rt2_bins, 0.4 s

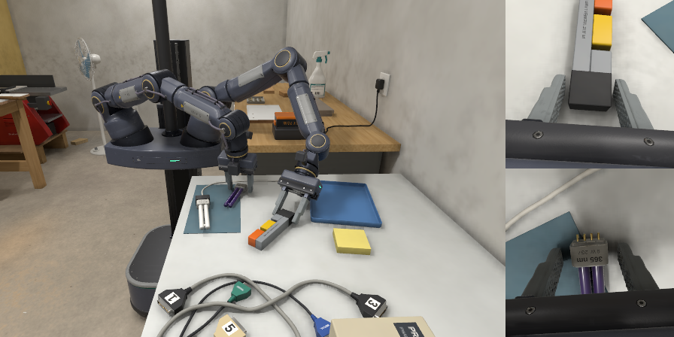R 385 325 18, -20 6 -98, 28 96 0, 58. L 552 458 19, 61 -42 -67, -57 -82 0, 51. Camera 1281 384 479, -91 -2 -40, -2 100 1

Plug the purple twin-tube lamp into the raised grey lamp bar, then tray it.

0 128 128 128 127 129 128 239 128 128 128 128 127 128 255
